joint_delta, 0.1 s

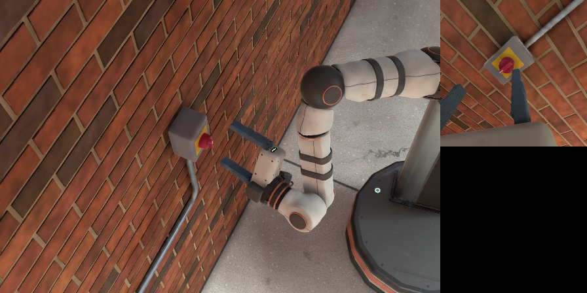R joints -53 126 107 57 -112 94, 319 -556 1019, -35 -94 -1, 39 -14 -91, 96. Torso joints 739. Camera 907 -303 2280, -43 -20 -88, -30 95 -6

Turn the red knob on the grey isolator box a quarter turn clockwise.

R493496501488501503500
